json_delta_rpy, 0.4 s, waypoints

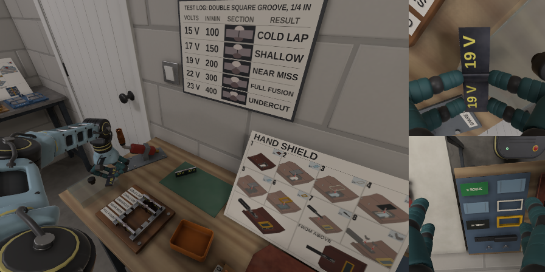R 275 -385 1116, 0 0 -100, 0 100 0, 112, tips 19 -66 131, 19 66 131, -19 66 131, -19 -66 131. L 319 698 853, 0 0 -100, -74 67 0, 22, tips 19 18 108, 19 -20 108, -19 -19 109, -19 18 108. Base. Head 40 33. Camera 120 59 1409, 64 54 -55, 64 -77 0

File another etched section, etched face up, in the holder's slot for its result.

{"right": {"position": {"x": -0.1, "y": -0.1, "z": 0.0}, "rotation": {"roll": 0.1, "pitch": -0.1, "yaw": 0.0}}, "left": {"position": {"x": 0.8, "y": -0.6, "z": -7.5}, "rotation": {"roll": 0.0, "pitch": 0.0, "yaw": -0.9}, "grip": 0.06, "thumb": {"thumb_x": 0.0, "thumb_y": -2.2, "thumb_z": -1.2}, "index": {"index_x": 0.0, "index_y": 4.7, "index_z": -2.7}, "middle": {"middle_x": 0.0, "middle_y": 6.3, "middle_z": -3.3}, "ring": {"ring_x": 0.0, "ring_y": -5.9, "ring_z": -3.2}}}
